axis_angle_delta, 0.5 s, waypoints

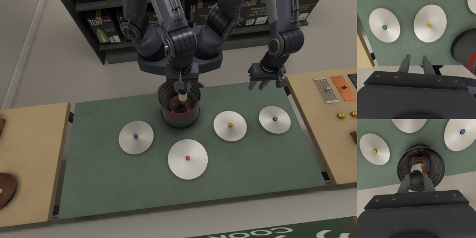R 396 14 270, 0 0 -100, 0 -100 0, 35. L 377 321 237, 0 0 -100, 0 -100 0, 33. Base. Camera 773 17 831, -40 -3 -92, 1 100 -4

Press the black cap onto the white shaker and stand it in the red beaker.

right position: -2.5 -1.5 -4.2; gripper: 2.5
left position: 0.0 0.0 0.0
base: 0.0 0.0 0.0
